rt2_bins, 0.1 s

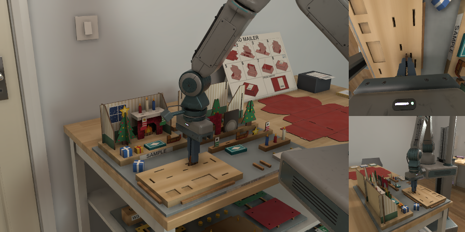R 338 389 51, 0 0 -100, 95 32 0, 3. Camera -577 710 549, 90 -26 -36, -27 -96 1

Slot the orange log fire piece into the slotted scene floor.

0 128 128 128 128 128 128 224
